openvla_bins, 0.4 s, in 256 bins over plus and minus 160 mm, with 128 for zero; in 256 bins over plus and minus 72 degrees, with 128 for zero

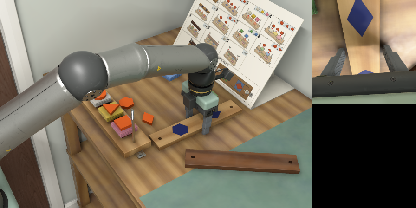R 120 52 1214, 0 76 65, 53 55 -65, 70. Camera 1662, 0 -76 -65

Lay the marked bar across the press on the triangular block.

128 124 125 128 128 128 105
